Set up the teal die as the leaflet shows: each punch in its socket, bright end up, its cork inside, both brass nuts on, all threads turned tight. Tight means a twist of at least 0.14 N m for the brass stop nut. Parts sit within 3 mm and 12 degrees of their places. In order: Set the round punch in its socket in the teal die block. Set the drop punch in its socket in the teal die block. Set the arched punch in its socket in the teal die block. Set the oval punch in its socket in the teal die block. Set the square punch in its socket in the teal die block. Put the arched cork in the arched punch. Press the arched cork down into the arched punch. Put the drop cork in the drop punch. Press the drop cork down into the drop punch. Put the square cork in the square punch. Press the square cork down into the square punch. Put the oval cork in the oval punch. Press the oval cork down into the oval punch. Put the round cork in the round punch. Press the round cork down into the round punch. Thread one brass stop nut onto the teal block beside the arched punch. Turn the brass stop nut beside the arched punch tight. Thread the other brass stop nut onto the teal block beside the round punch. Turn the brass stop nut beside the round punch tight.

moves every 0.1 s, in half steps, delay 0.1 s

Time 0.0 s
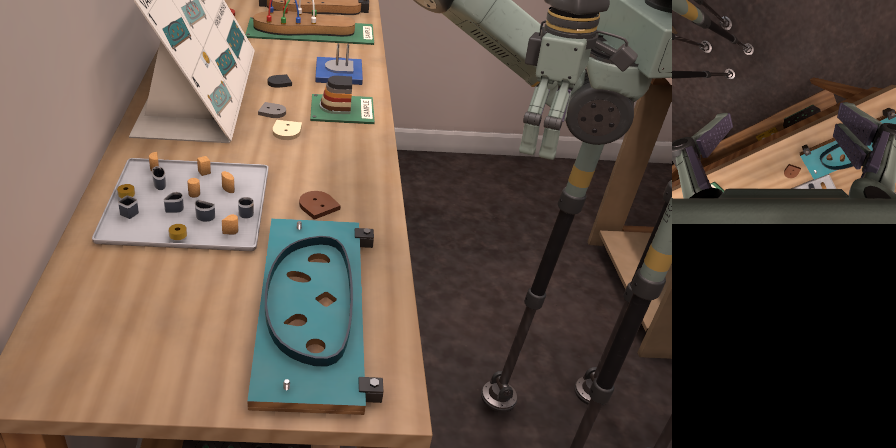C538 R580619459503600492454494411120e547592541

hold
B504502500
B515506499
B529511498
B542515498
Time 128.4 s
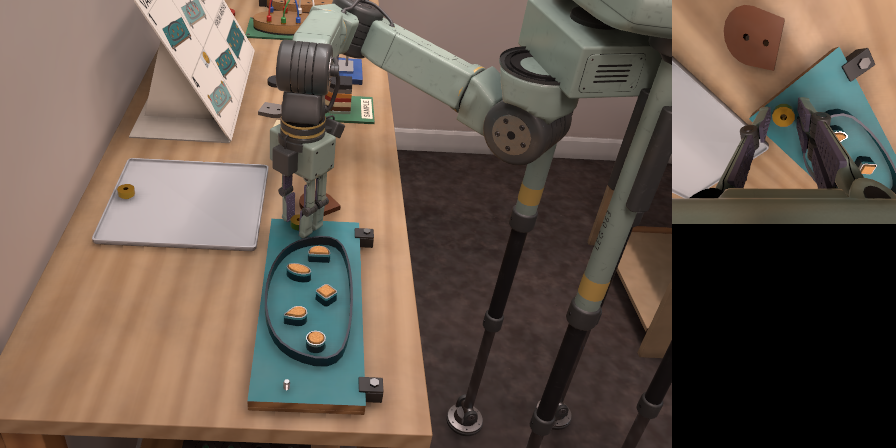C538 R495662465500600500577500436034e513619552

hold
hold
hold
hold
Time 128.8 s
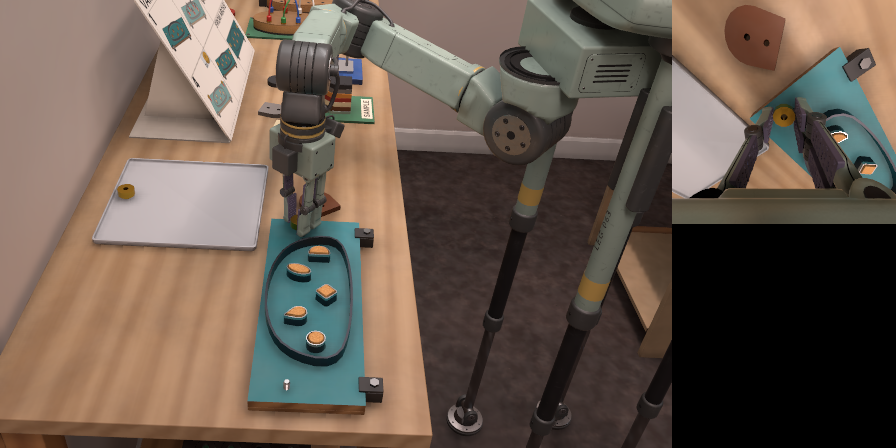C538 R495662465500600500577500436026e513619552

R500500500500504500500
R500500500500540500490
R500500500500586500500
R500500500500612500500
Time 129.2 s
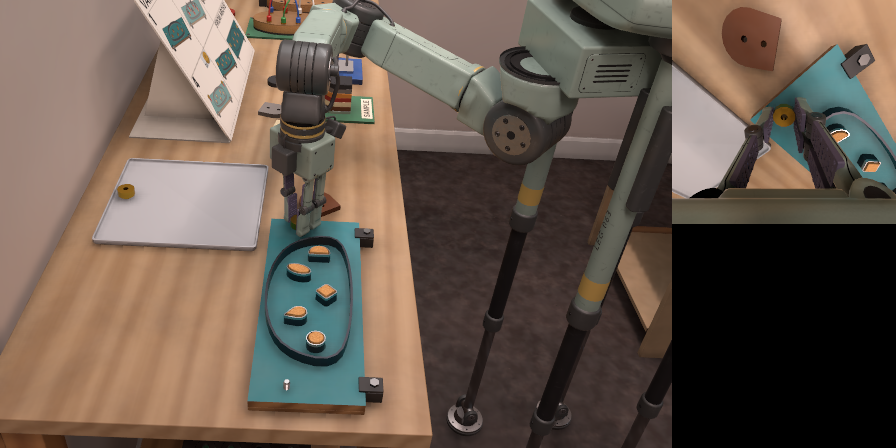C538 R495662465500600500563500422026e514616552

R500500500500616500500
R500500500500616500500
R500500500500618500500e520450499
R500500500500620500500e511474500
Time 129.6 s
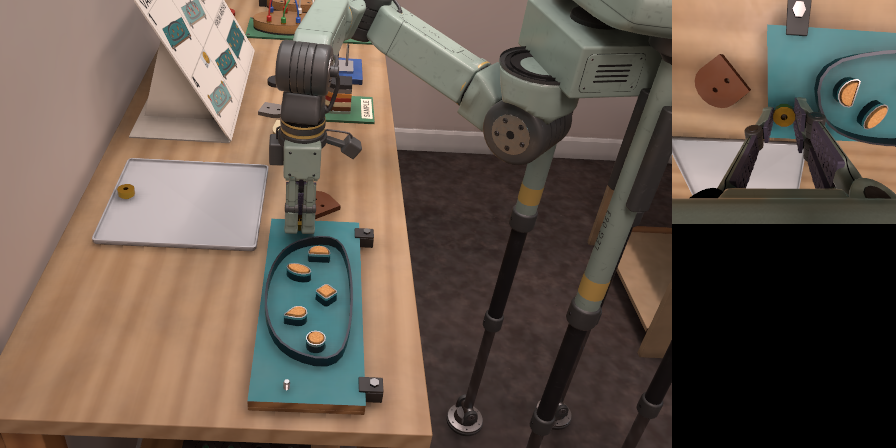C538 R495662465500600500482500402026e518607552

R500500500500618500500e504488500
R500500500500622500500e498502499
R500500500500620500500e502496501
R500500500500618500500e499504502
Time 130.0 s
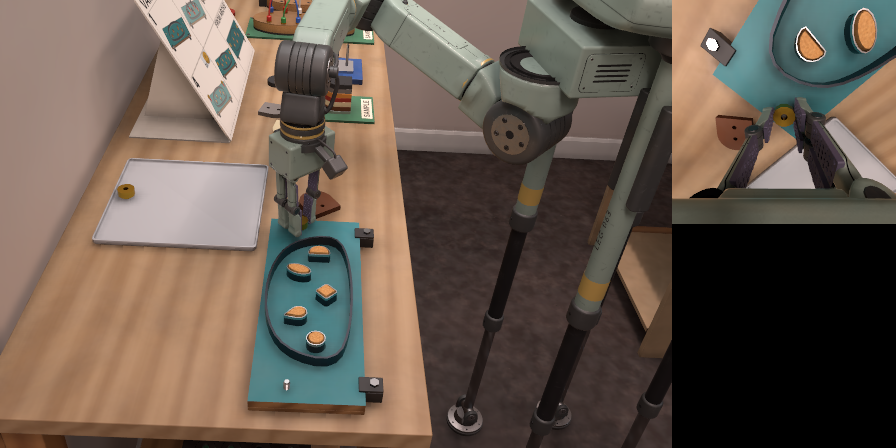C538 R495662465500600500413500451026e518606552

R500500500500618500500e504494501
R502500501500620500500e499504502
R502500501500620500500e504494501
R502500501500620500500e499502502
